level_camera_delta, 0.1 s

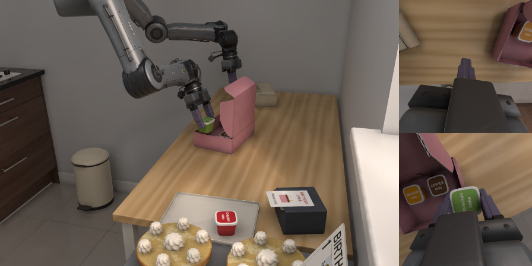R 16 534 1343, 34 90 -26, -60 0 -80, 60. L 145 485 1669, 13 99 -7, -48 0 -88, 0. Base. Camera 648, -1 39 92, 100 2 0

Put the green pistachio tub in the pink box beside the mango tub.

R517500540501489500498 L500500500500500500501 B500500500
